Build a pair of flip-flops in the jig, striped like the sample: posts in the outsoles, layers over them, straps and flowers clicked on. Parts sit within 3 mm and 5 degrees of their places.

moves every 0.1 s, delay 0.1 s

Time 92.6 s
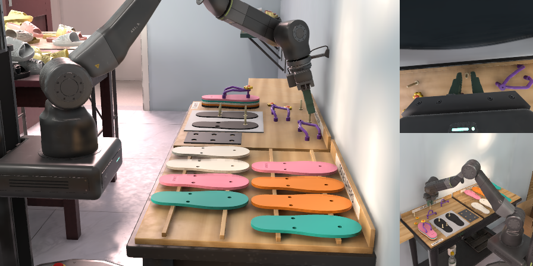C517 R580602635528596497491500400020e486497621

R499506499
hold
hold
R499499499500500500480
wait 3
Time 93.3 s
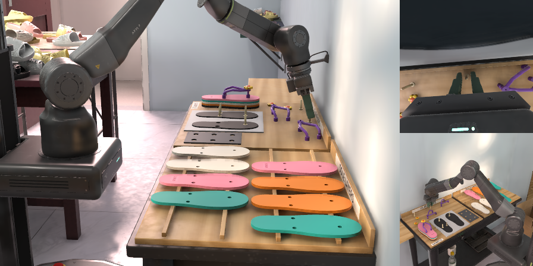C517 R579604635527596497491500400020e487498621

hold
hold
hold
hold
R497488499
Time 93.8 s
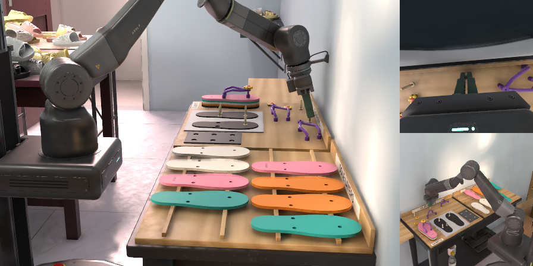C517 R579604635527596497491500400004e487498621

R492478498
R476476495
R459482492
R449485490
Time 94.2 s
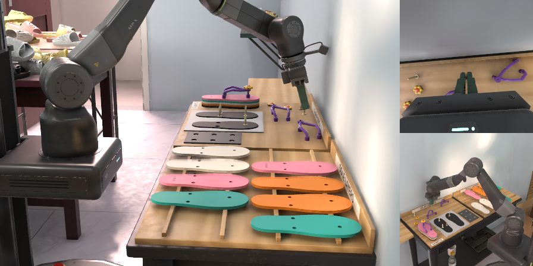C517 R570596633528596497491500400004e479488619

R445488489
R444490488
R444492488
R444493488
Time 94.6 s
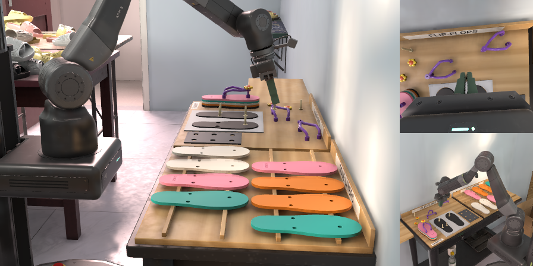C517 R547592628528596497491500400004e462476614

R444495488
R444498489
R445502489
R451509490
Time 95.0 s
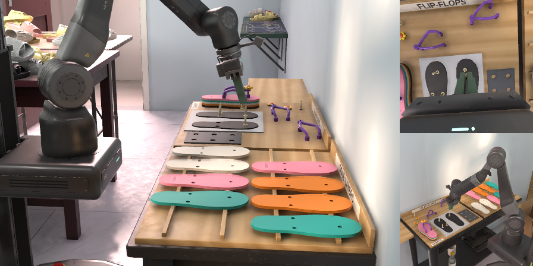C517 R523591623528596497491500400004e446468608

R459515492
R475517495
R488515497
R496509499
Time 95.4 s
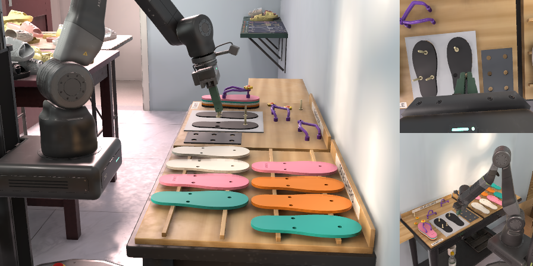C517 R511598621527596497491500400004e443467608

hold
hold
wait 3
R501500499
hold
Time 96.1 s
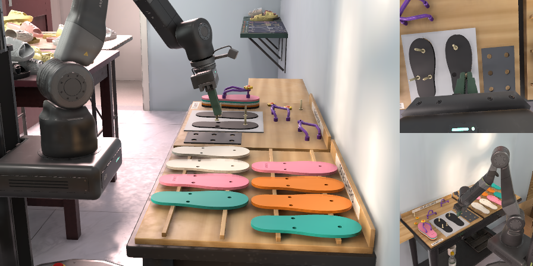C517 R511598621527596497491500400004e444467609

R500500500
hold
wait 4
R500503499
R500507499
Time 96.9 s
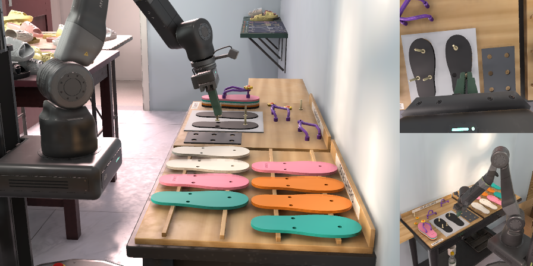C517 R511599621527596497491500400004e445467609

R499509499
R499508499
R499507499
R500505500
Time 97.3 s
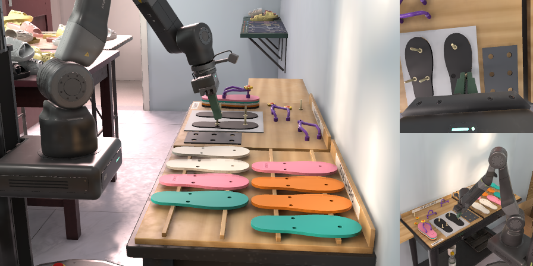C517 R511602621527596497491500400004e448469611

R500503500
hold
hold
hold
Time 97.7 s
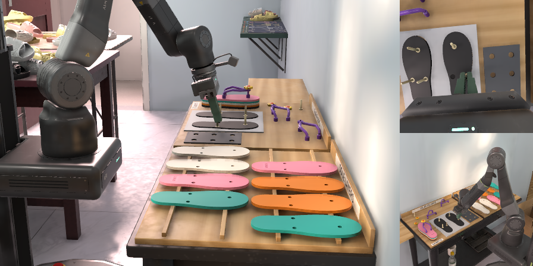C517 R511604621527596497491500400004e449469611

R500500500500500500516
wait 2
R499499499
R499499499
hold
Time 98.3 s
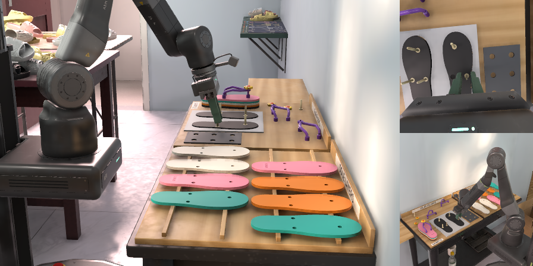C517 R511604621527596497491500400020e448469611

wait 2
R500490500
R501482501
R508480506
R517483513500500501500
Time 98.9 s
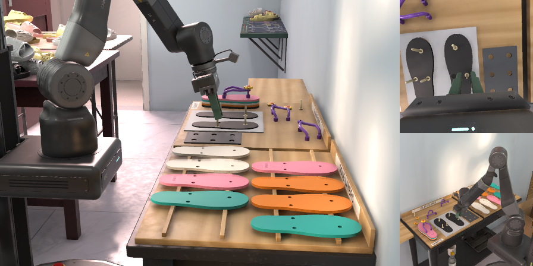C517 R512599622527596497491500400020e445467609

R529488522500500502500
R538493528500500503500
R542498531500500503500
R542499532500500502500
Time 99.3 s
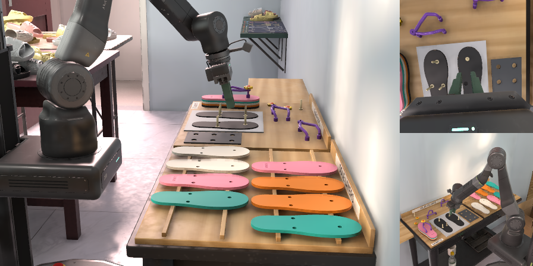C517 R525595632524597497491499400020e453472615

R542500532501500502500
R542500531501500502500
R542501531500500502500
R542501532500500502500
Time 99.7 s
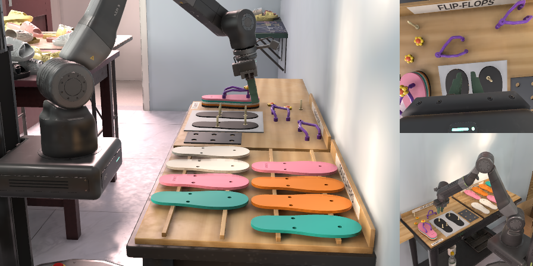C517 R544595645521598497491499400020e466481624

R542501531501500502500
R542500531501500502500
R542500531501500502500
R541501531
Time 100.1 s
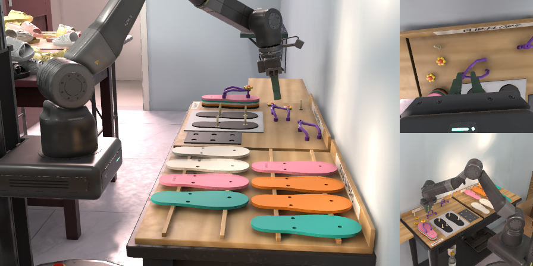C517 R562596659517599498491499400020e479495632

R537502527501500501500
R532502524500500501500
R523501517500500501500
R514501511
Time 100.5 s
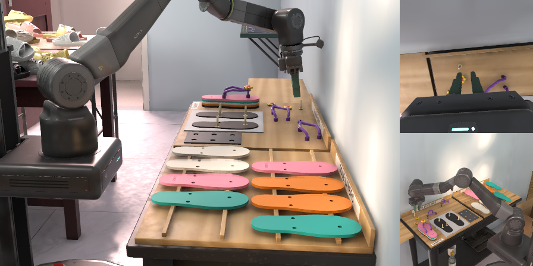C517 R577597671514599498491499400020e489510639

R506500504
hold
hold
hold
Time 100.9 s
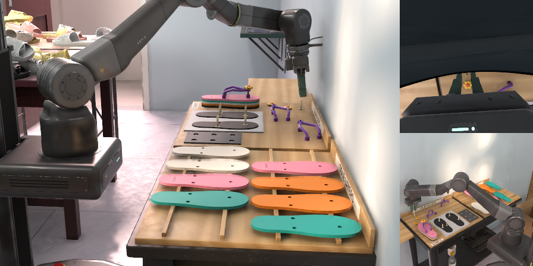C517 R580598673514599498491499400020e490513640

hold
hold
R499498499
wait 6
R499507499
R499515499501500500500
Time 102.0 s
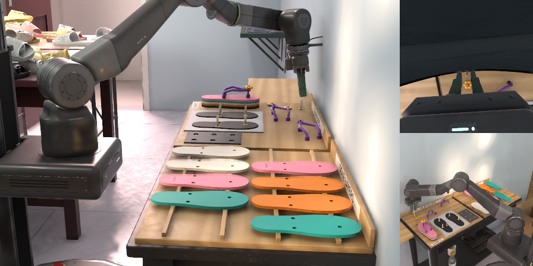C517 R580598673514599498491499400020e490513640

R499517499
R499512499
R498506499
hold
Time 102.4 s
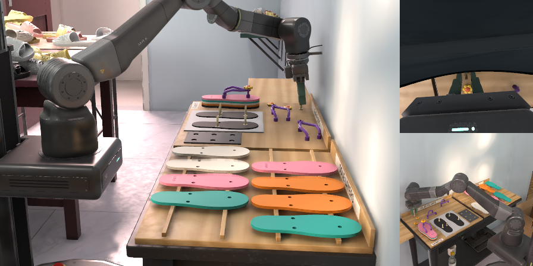C517 R580604672514599499491500400020e491515640

hold
R500499500500500500480
hold
R499499499
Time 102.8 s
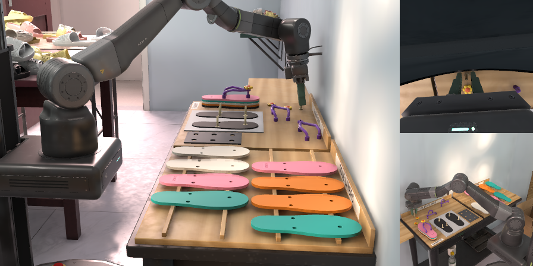C517 R580605673514599499491500400020e491515640

hold
hold
hold
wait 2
R498488499
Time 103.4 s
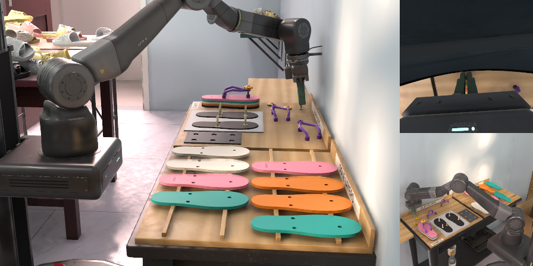C517 R580604672514599499491500400004e491515640

R494477496
R481471488
R467474480
R458480474
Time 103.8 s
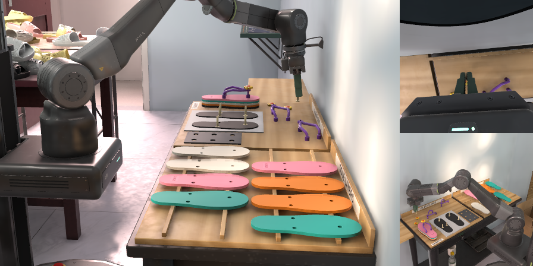C517 R572594668514599499491500400004e484503636

R455489472
R454495471
R453498471
R453501470
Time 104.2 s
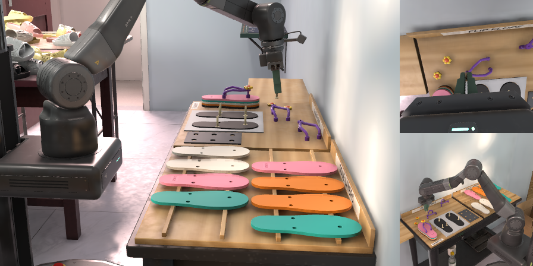C517 R553592656514599499491500400004e471486628

R453503470
R454503471
R454503471
R454505471
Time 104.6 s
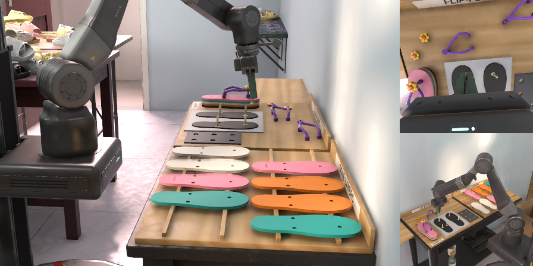C517 R534593644514599499491500400004e459476620

R454506471
R458506474
R464507478
R475508484
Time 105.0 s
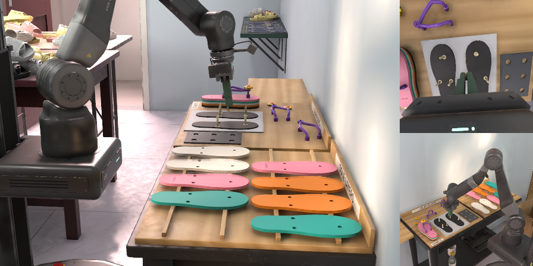C517 R516596633514599499491500400004e449470614

R485507490
R494504496
R498501499
hold
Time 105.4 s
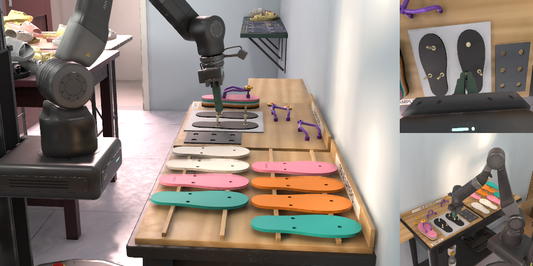C517 R512599631514599499491500400004e448469613

hold
hold
hold
hold
hold
hold
R500500499
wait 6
R499504500
R499508500
R500508499
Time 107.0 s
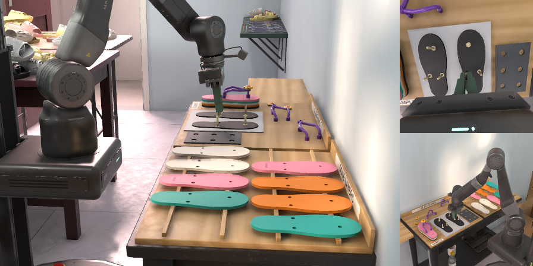C517 R512600631514599499491500400004e449470614

R500507499
R499507499
R499506500
hold
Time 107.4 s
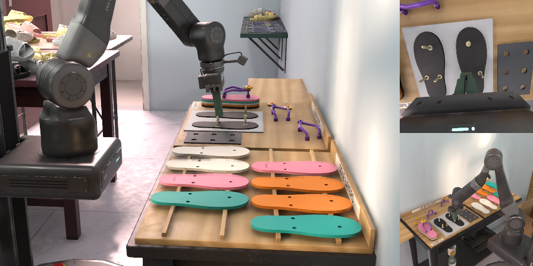C517 R512603630514599499491500400004e451471615

hold
hold
R500500499500500500516
hold
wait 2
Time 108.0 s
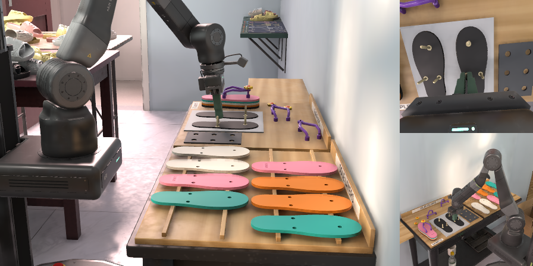C517 R512604631514599499491500400009e452472616

hold
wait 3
R499488499500500500540
R500477496500500500540
R507477479500500500540
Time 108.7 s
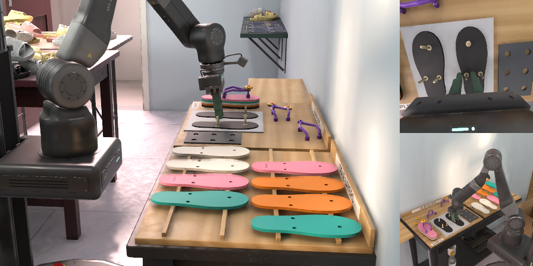C517 R512601630514599498491500400020e449470613

R514485461500500501540
R518493451501500502540
R519498449500500502540
R519501448500500502523
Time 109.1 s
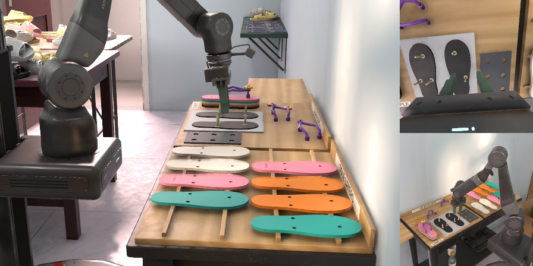C517 R518595614512599499491501400060e451469605

R519502449
R519503449500500501500
R519503449499500501500
R519503448499500502500
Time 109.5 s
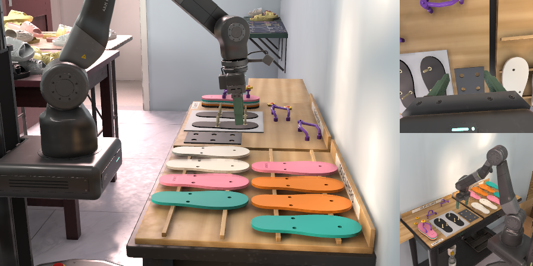C517 R527596592509600500491501400082e459471596

R519503449
R519504449500500502500
R518503449
R518503449499501501500
